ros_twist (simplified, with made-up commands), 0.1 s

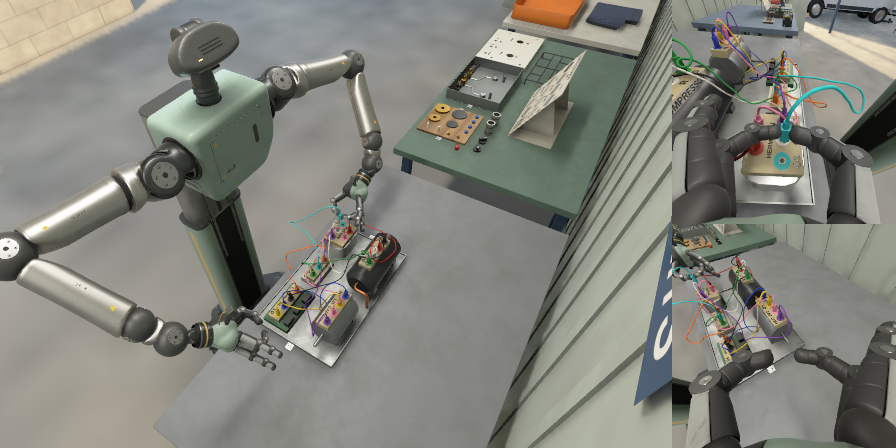R 433 -320 253, 44 74 -51, 87 -50 3, 21, tips 0 -20 129, 23 101 131, 0 18 130, -23 101 131. L 329 193 130, 0 -93 -36, -100 0 -1, 7, tips 0 14 128, 23 -76 146, 0 -10 131, -23 -87 142. Base. Camera 905 -640 1247, -38 54 -75, 84 55 -4

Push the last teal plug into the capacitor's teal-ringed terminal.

right_twist: {linear: {x: 0.000, y: 0.000, z: 0.000}, angular: {x: 0.00, y: 0.00, z: 0.00}}
right_gripper: {position: 0.021}
right_thumb: {thumb_x: 0.000, thumb_y: 0.000, thumb_z: 0.000}
right_index: {index_x: 0.000, index_y: 0.000, index_z: 0.000}
right_middle: {middle_x: 0.000, middle_y: 0.000, middle_z: 0.000}
right_ring: {ring_x: 0.000, ring_y: 0.000, ring_z: 0.000}
left_twist: {linear: {x: -0.001, y: -0.003, z: -0.029}, angular: {x: 0.00, y: 0.00, z: 0.00}}
left_gripper: {position: 0.000}
left_thumb: {thumb_x: 0.000, thumb_y: 0.000, thumb_z: 0.000}
left_index: {index_x: 0.000, index_y: 0.000, index_z: 0.000}
left_middle: {middle_x: 0.000, middle_y: 0.000, middle_z: 0.000}
left_ring: {ring_x: 0.000, ring_y: 0.000, ring_z: 0.000}
cmd_vel: {linear: {x: 0.000, y: 0.000}, angular: {z: 0.00}}
